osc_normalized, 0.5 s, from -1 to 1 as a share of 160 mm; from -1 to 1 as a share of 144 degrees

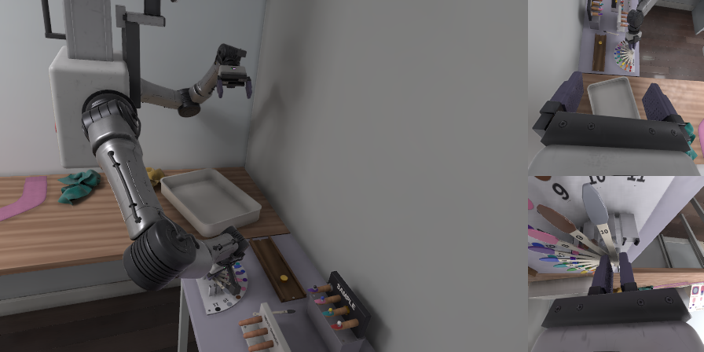R 299 -322 858, -16 39 -90, -92 -38 0, 14. L 453 83 1306, -4 -80 -60, -100 8 -4, 94. Base. Camera 49 -1103 1614, 39 81 -45, 92 -36 14

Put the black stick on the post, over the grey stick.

[0.271, -0.269, 0.207, -0.021, -0.034, 0.112, 0.62, 0.000, 0.000, 0.000, 0.000, 0.000, 0.000, -1.00, 0.000, 0.000, 0.000]
